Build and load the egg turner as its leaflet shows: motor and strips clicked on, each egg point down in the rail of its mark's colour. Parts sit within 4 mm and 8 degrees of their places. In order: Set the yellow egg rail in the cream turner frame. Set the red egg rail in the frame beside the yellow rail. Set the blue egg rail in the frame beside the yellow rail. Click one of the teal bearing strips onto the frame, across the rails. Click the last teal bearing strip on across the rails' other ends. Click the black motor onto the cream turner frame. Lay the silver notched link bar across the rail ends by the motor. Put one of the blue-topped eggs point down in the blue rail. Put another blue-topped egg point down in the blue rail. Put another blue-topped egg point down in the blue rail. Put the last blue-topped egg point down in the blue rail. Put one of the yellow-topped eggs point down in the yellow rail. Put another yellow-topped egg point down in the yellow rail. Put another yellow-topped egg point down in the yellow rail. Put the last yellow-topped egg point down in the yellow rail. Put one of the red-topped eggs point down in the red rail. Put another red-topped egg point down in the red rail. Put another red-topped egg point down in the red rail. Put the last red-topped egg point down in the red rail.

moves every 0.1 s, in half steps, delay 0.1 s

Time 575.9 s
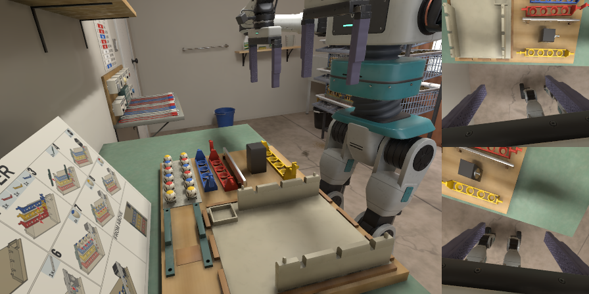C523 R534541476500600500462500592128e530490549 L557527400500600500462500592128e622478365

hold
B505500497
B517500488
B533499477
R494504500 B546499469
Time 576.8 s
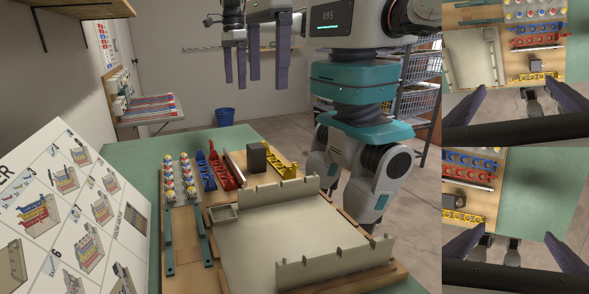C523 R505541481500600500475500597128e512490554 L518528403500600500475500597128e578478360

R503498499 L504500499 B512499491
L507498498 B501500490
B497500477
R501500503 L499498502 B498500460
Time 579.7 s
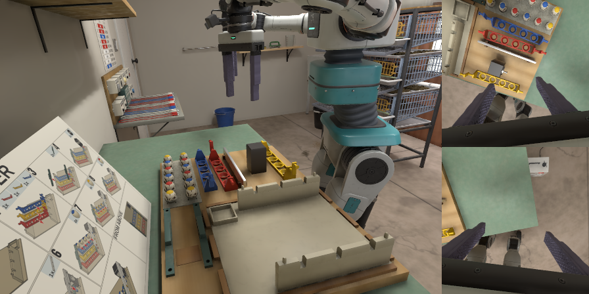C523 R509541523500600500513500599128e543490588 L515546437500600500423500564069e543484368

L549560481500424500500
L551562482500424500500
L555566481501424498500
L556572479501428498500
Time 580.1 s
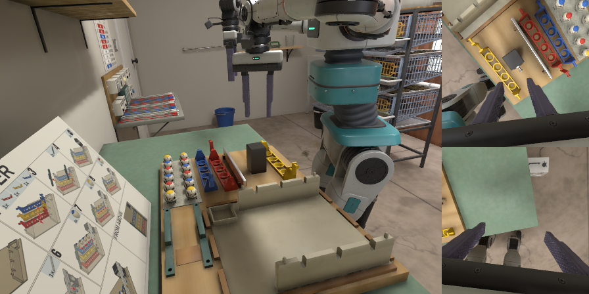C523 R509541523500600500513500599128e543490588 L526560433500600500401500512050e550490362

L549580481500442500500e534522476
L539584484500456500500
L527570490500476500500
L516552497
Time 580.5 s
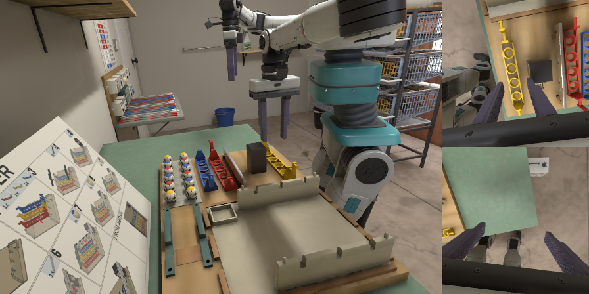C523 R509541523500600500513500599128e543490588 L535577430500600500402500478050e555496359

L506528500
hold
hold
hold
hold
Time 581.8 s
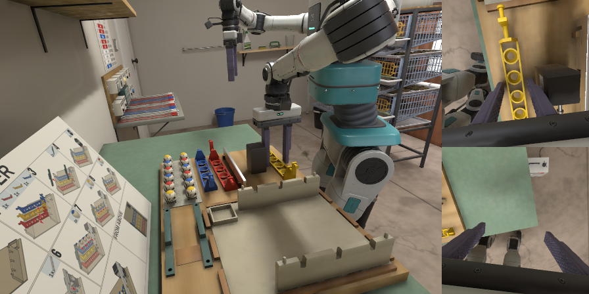C523 R509541523500600500513500599128e543490588 L536594429500600500402500478050e552502361

hold
L500498500500500500460
L498498499500500500460
L498500499500500500460
L500500500
L500500500500500500464
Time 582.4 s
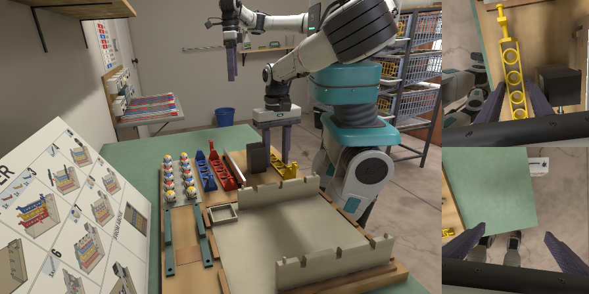C523 R509541523500600500513500599128e543490588 L535594429500600500402500478035e553502361

hold
hold
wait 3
L500476500
L501450498500498500500
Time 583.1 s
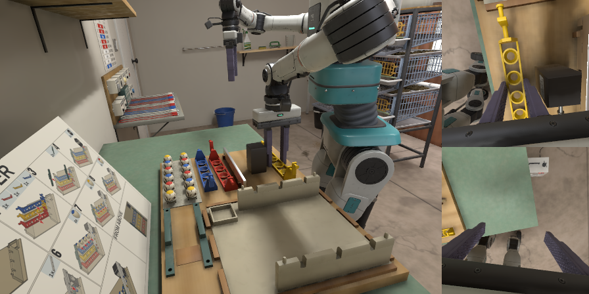C523 R509541523500600500513500599128e543490588 L535592429500600500402500478035e553501360

L497422490500494500500
L494406481500486500500
L492408463500470500500
L494422445498454499500
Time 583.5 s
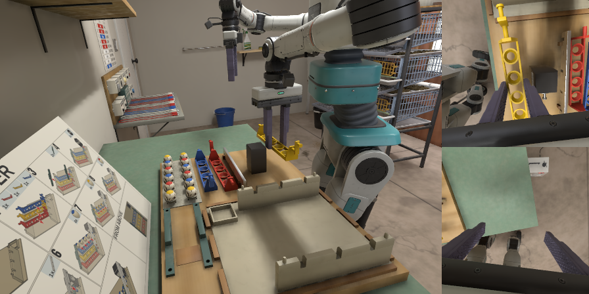C523 R509541523500600500513500599128e543490588 L534571423499600500407499462035e562496355

L502446435499438497500
L507470432501426498500
L505490436500422500500
L502500439498422499500
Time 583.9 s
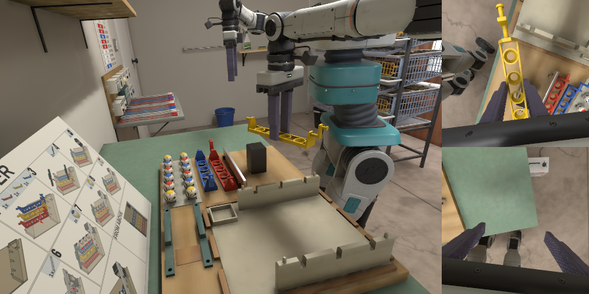C523 R509541523500600500513500599128e543490588 L535565411500600501435501424035e580496350

L499506442498424499500
Re498500499 L498508444498424499500e550512496
L500508447498424499500e546514497
L499506449500424500500e540508501
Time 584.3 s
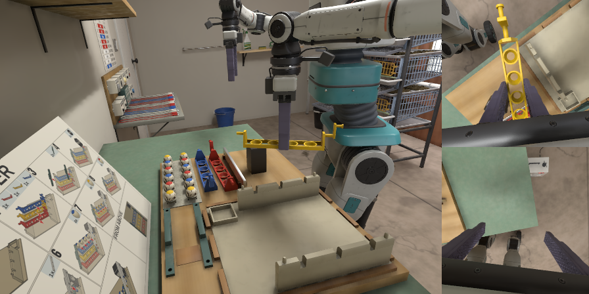C523 R509541523500600500513500599128e543490588 L535567399500600500488500401035e592498349

L499508449500424500500e537506503
L497508448498422499500e534508501
L499508449498422499500
L499508449498424499500
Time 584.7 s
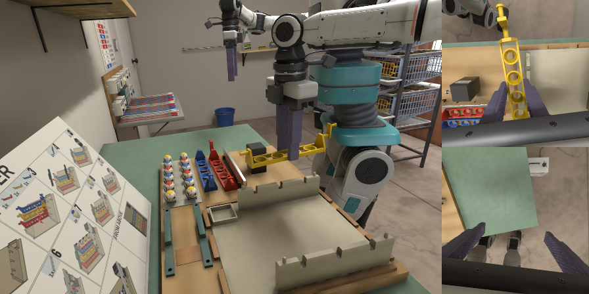C523 R509541523500600500513500599128e543490588 L534569386501600500552500415035e599500350

L497506448499424502500
L498508446499424502500
L500508445498424499500e522510504
L499510442498424499500
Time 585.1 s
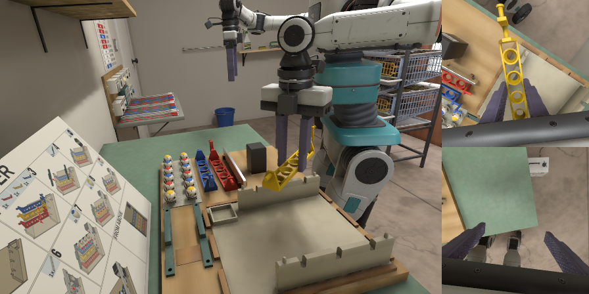C523 R509541523500600500513500599128e543490588 L534570375500600500587500451035e605500350

L498512438500424500500
L499518432500424500500
L498530427500430500500e512504502
L499544430498440499500e502504501
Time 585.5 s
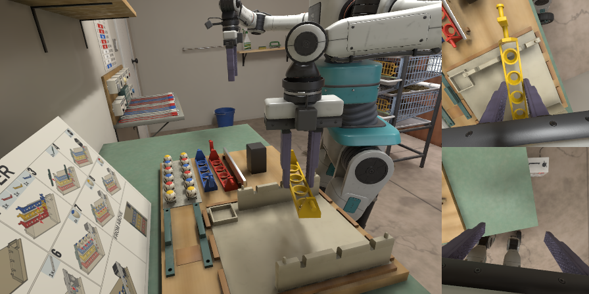C523 R509541523500600500513500599128e543490588 L534575361500600501600500506035e608501351

L499550455497464501500e500502500
L499546485e492500499
L500526500
L499508502
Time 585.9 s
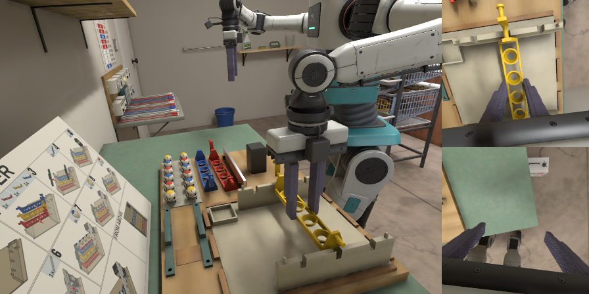C523 R509541523500600500513500599128e543490588 L533584355500600500598500522035e607501351

hold
hold
L500514500
L499528502
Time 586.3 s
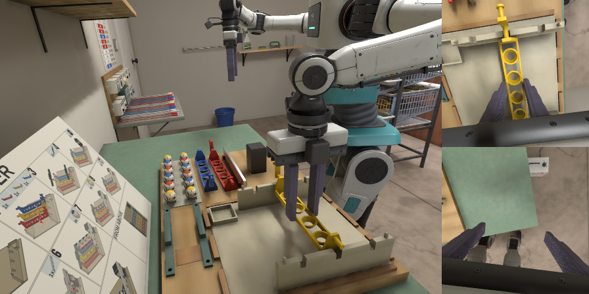C523 R509541523500600500513500599128e543490588 L533585355500600500598500522035e607501351

L499528502
L500520500
L500512500
hold
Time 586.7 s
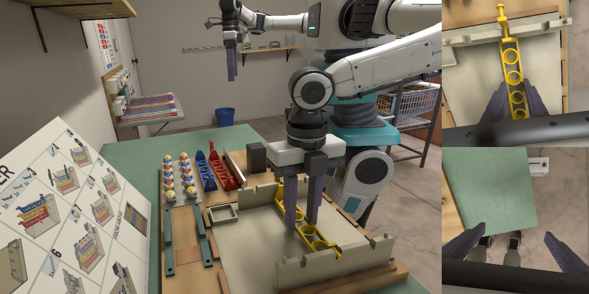C523 R509541523500600500513500599128e543490588 L533590355499600500598501522035e605501351

hold
L501502498500500500510
hold
hold
hold
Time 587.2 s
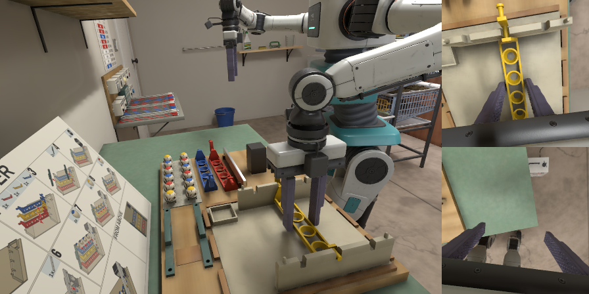C523 R509541523500600500513500599128e543490588 L533590355499600500598501522045e605501351

hold
hold
L499474502
L497448508500502500500
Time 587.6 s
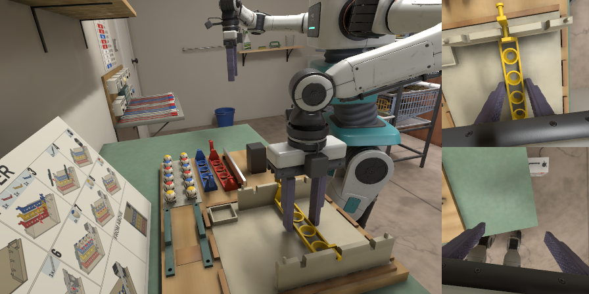C523 R509541523500600500513500599128e543490588 L533588355499600500598501522045e606501351

L487430525500514500500e500504500
L475426548501528498483e482504496
L463442568501546498500e456498493
L457466580498562499500e439488491
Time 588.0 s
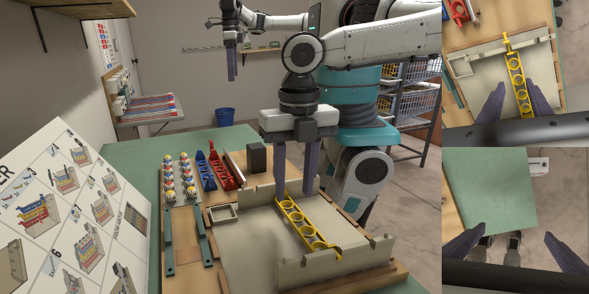C523 R509541523500600500513500599128e543490588 L527573367500600500600500495045e602501350

L456484584500572500500e430488494
L458494583500576500500
L460500577502578501500
L463500574502578501500
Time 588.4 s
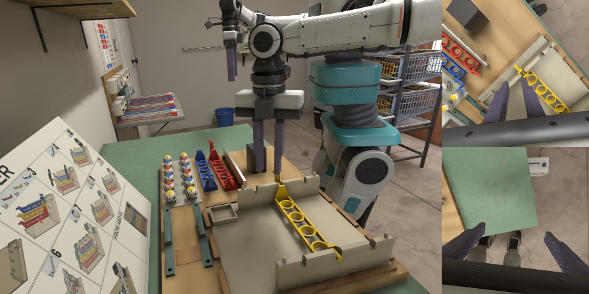C523 R509541523500600500513500599128e543490588 L519571383500600500585500447028e586498350

L464500572502578501500
L465500570500578500500
L466500566500578500500
L467500565502578501500
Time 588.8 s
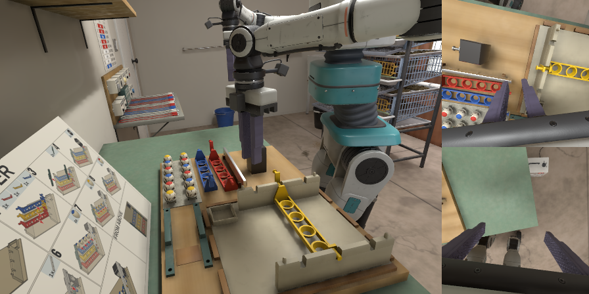C523 R509541523500600500513500599128e543490588 L512572398500600499540499408028e570496352

L465500564502578501500e434486525
L464500566502578501500e432484529
L465500568500578500500e431486533
L465500568500578500500e434488536
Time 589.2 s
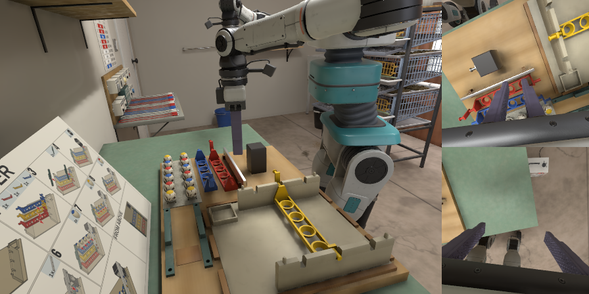C523 R509541523500600500513500599128e543490588 L504572413501600500481500402028e555493359

L463500570502578501500
L462500571502576501500
L460500577502576501500
L458500583501578503500
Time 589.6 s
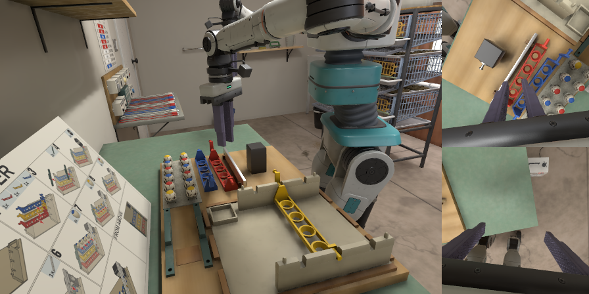C523 R509541523500600500513500599128e543490588 L495572431501600500424500435028e540491370

L457504587499572502500
L458510585500564500500
L464516566502546501500
L477518543502526501500
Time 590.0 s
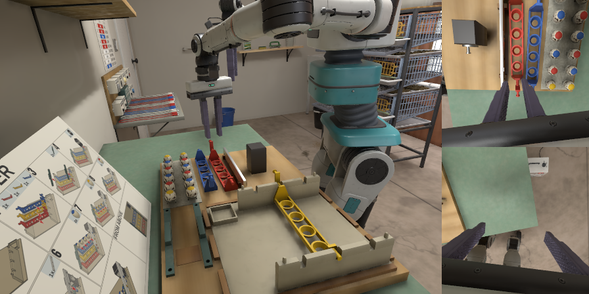C523 R509541523500600500513500599128e543490588 L487574446501600500405501469028e527492385

L489512519501510503500
hold
hold
L500500500500500500500
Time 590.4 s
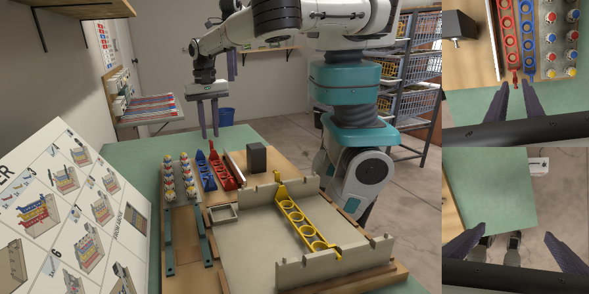C523 R509541523500600500513500599128e543490588 L486575449500600500404500473028e526493387

hold
L500502500
L501516498
L501530498
